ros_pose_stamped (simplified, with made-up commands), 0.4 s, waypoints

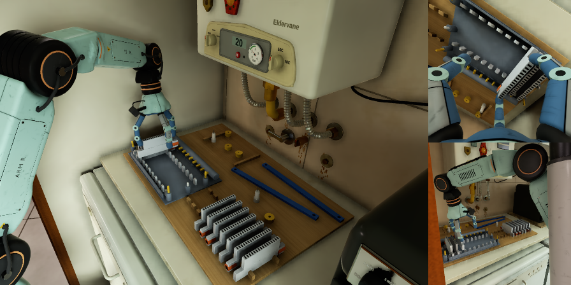R 438 204 104, -2 -24 -97, 3 97 -24, 111, tips 0 -63 147, 56 32 146, -55 31 147. Base. Camera 119 -526 580, 50 69 -53, 82 -58 1
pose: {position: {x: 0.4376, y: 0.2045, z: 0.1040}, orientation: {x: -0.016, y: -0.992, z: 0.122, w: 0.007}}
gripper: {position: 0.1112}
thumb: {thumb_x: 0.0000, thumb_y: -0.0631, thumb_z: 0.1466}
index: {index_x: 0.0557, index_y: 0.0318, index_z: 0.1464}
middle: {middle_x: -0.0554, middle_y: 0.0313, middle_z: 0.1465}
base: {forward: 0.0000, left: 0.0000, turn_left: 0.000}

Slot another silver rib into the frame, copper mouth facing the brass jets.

pose: {position: {x: 0.4387, y: 0.2061, z: 0.0901}, orientation: {x: -0.020, y: -0.990, z: 0.137, w: 0.001}}
gripper: {position: 0.0964}
thumb: {thumb_x: 0.0000, thumb_y: -0.0636, thumb_z: 0.1464}
index: {index_x: 0.0417, index_y: 0.0298, index_z: 0.1474}
middle: {middle_x: -0.0418, middle_y: 0.0282, middle_z: 0.1473}
base: {forward: -0.0001, left: -0.0008, turn_left: -0.001}
